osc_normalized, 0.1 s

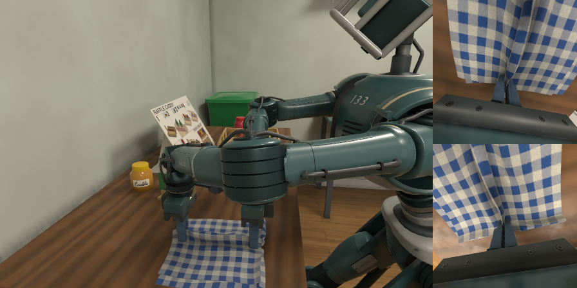R 342 161 822, -1 1 -100, 1 -100 -1, 3. L 521 164 820, 1 0 -100, -2 100 0, 5. Base. Camera 287 734 1248, 23 -93 -30, -97 -23 -3

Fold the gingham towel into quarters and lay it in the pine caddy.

[0.000, 0.002, 0.051, 0.000, 0.000, 0.000, 1.00, -0.001, 0.002, 0.056, 0.000, 0.000, 0.000, 1.00, 0.000, 0.000, 0.000]
